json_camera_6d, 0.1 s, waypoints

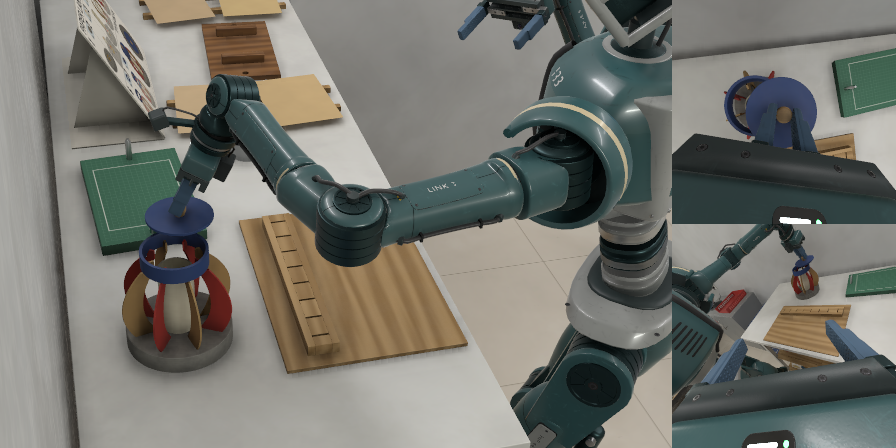R 274 -331 1903, -60 68 -41, -72 -25 65, 110. L -239 -34 1651, -44 71 55, 11 -57 82, 21. Base. Camera 1161, 3 -82 -57
{"right": {"position": [0.274, -0.331, 1.903], "rotation": [-0.337, -0.689, -0.641, -0.722, -0.248, 0.646], "gripper": 0.110}, "left": {"position": [-0.239, -0.034, 1.651], "rotation": [-0.889, -0.423, -0.174, 0.110, -0.566, 0.817], "gripper": 0.021}, "base": [0.000, 0.000, 0.000]}

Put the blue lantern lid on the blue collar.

{"right": {"position": [0.274, -0.331, 1.903], "rotation": [-0.337, -0.689, -0.641, -0.722, -0.248, 0.646], "gripper": 0.110}, "left": {"position": [-0.245, -0.005, 1.628], "rotation": [-0.886, -0.432, -0.171, 0.121, -0.571, 0.812], "gripper": 0.016}, "base": [0.000, 0.000, 0.000]}
